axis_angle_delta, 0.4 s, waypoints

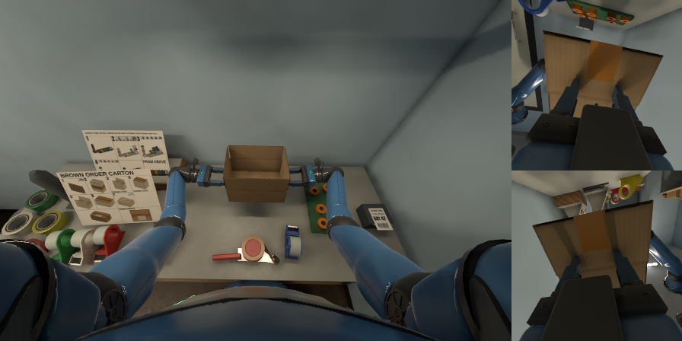R 578 -149 243, -1 100 -9, -100 -1 0, 60. L 581 145 243, 1 -100 -10, 100 1 0, 61. Base. Head 0 52. Camera 106 0 904, 61 0 -79, 0 -100 0

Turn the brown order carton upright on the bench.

right position: 0.1 0.2 -5.5; rotation: -1.00 0.01 -0.03 16.5; gripper: 6.0
left position: 0.0 -0.2 -5.5; rotation: 1.00 0.02 -0.04 16.1; gripper: 6.0
base: 0.0 0.0 0.0
